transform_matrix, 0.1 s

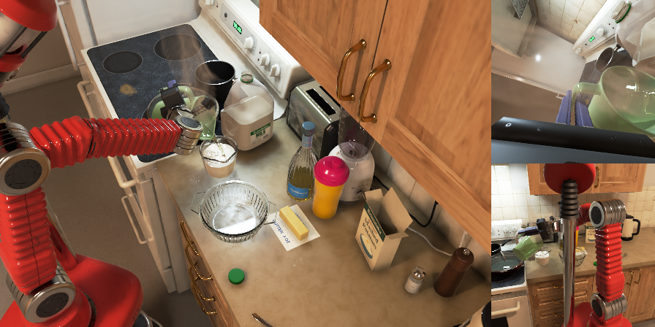R 114 606 277, -51 84 -20, 32 -3 -95, 9. Camera 662 -379 1137, -21 65 -73, 95 31 0
matrix: 0.800 0.325 -0.505 0.114 0.542 -0.029 0.840 0.606 0.258 -0.945 -0.199 0.277; gripper: 0.009

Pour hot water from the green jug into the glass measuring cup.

matrix: 0.800 0.323 -0.505 0.114 0.541 -0.026 0.840 0.606 0.258 -0.946 -0.196 0.278; gripper: 0.000
